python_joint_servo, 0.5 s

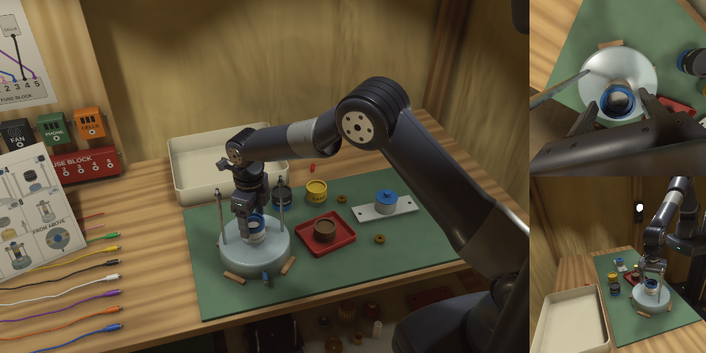R joints -38 61 57 0 62 -14, 525 364 928, 0 0 -100, 79 -61 0, 75. Torso joints 582. Base. Camera -299 498 1761, 75 -16 -64, -24 -97 -5
arm.servo_j([-0.662, 1.073, 0.988, 0.003, 1.076, -0.248])
arm.gripper.move(0.075)
torso.move(0.582)
base.move(0.000, 0.000, 0.000)

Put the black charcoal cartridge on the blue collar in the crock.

arm.servo_j([-0.560, 1.085, 0.836, 0.003, 1.216, -0.350])
